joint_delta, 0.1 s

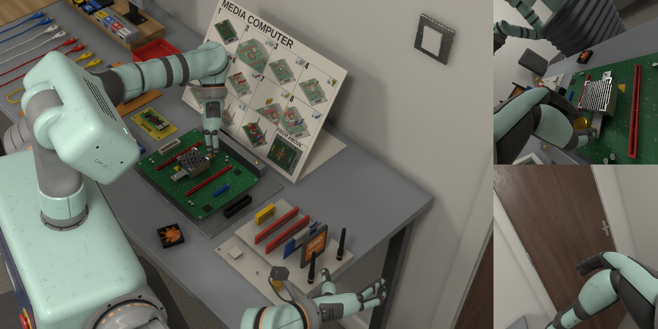R joints 1 13 -12 144 11 -72 111, 439 -176 257, 72 60 -34, 67 -74 11, 81, tips 13 -10 103, 18 89 104, 3 90 105. L joints 44 56 -35 52 142 -121 -76, 458 413 62, 0 0 -100, 40 91 0, 20, tips 20 -22 104, 16 -57 106, 3 -53 104. Torso joints 289. Base. Camera -85 -733 1306, 34 61 -72, 88 -48 1

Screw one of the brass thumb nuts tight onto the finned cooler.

L497502501505500502503514t495506501i501495500m500489501 B500500500
